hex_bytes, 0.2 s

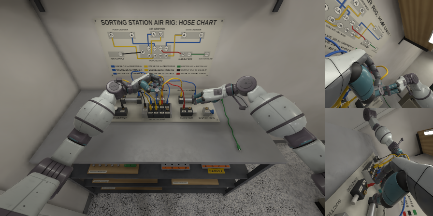R 224 523 579, -31 81 49, -95 -26 -18, 29, tips 21 33 153, 34 82 154, 9 83 155. L 2 414 575, 92 20 -33, -37 21 -91, 0, tips 24 -47 134, 28 -65 136, 9 -56 79. Base. Head 0 45. Camera 666, 0 71 71, 100 0 0

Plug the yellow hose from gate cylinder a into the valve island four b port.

90B88D6EB8377BB64DC1D800800800800800800800800800800892838800800800FFF800800800800800800800800800800800800800800
